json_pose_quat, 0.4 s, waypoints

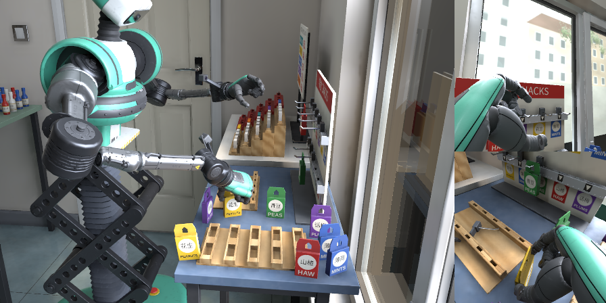R 422 -123 59, -22 49 -84, 91 41 0, 32, tips 15 14 125, 15 79 126, 6 43 74, -10 40 66, -22 39 59. L 463 114 302, 42 -85 -33, -66 -4 -75, 37, tips 15 -11 125, 16 -83 126, 6 -44 74, -10 -41 66, -21 -39 59. Base. Camera 528 -1213 583, -11 94 -33, 99 11 0
{"right": {"position": [0.422, -0.123, 0.059], "rotation": [0.237, -0.522, -0.805, -0.152], "gripper": 0.032, "thumb": [0.015, 0.014, 0.125], "index": [0.015, 0.079, 0.126], "middle": [0.006, 0.043, 0.074], "ring": [-0.010, 0.040, 0.066], "little": [-0.022, 0.039, 0.059]}, "left": {"position": [0.463, 0.114, 0.302], "rotation": [0.056, 0.431, -0.692, 0.576], "gripper": 0.037, "thumb": [0.015, -0.011, 0.125], "index": [0.016, -0.083, 0.126], "middle": [0.006, -0.044, 0.074], "ring": [-0.010, -0.041, 0.066], "little": [-0.021, -0.039, 0.059]}, "base": [0.000, 0.000, 0.000]}

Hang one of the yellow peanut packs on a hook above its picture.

{"right": {"position": [0.422, -0.123, 0.062], "gripper": 0.015, "thumb": [0.015, 0.028, 0.122], "index": [0.016, 0.066, 0.124], "middle": [0.006, 0.043, 0.070], "ring": [-0.010, 0.040, 0.062], "little": [-0.020, 0.039, 0.055]}, "left": {"position": [0.443, 0.089, 0.208], "rotation": [0.075, 0.553, -0.606, 0.566], "gripper": 0.043, "thumb": [0.015, -0.007, 0.124], "index": [0.015, -0.086, 0.126], "little": [-0.021, -0.038, 0.058]}}
